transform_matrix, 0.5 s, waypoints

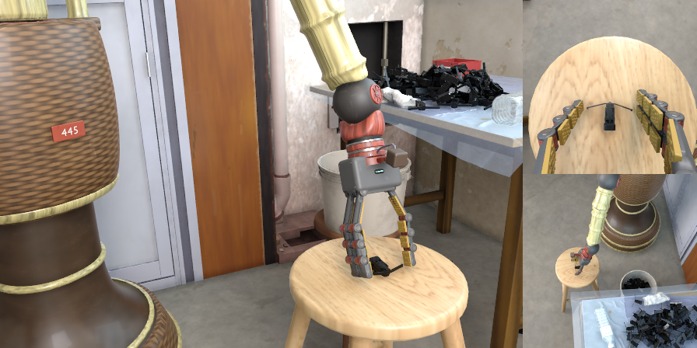R 687 254 473, 32 -23 -92, -45 -89 6, 86. Camera 977 -405 871, -61 73 -32, 78 63 -5
matrix: 0.832 -0.451 0.324 0.687 -0.395 -0.890 -0.226 0.254 0.390 0.060 -0.919 0.473; gripper: 0.086

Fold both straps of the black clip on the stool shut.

matrix: 0.832 -0.451 0.322 0.687 -0.395 -0.890 -0.227 0.254 0.389 0.062 -0.919 0.475; gripper: 0.055
